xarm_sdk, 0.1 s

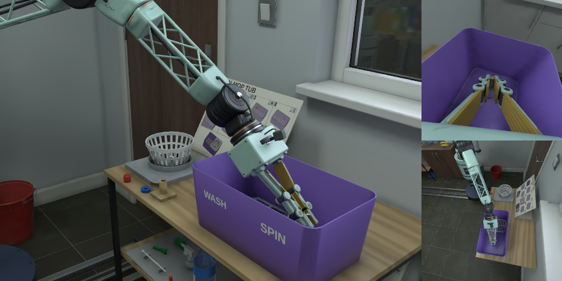R 1243 187 105, 70 -9 -71, -12 -99 0, 10. Base. Camera 1552 -757 691, -48 79 -37, 85 52 1
arm.set_servo_cartesian([1243.3, 187.0, 104.9, 179.6, -45.0, -6.5])
arm.set_gripper_position(50)
base.move(0.0, 0.0, 0.0)

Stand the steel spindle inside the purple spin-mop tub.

arm.set_servo_cartesian([1243.2, 187.1, 102.9, 179.6, -45.0, -6.4])
arm.set_gripper_position(143)
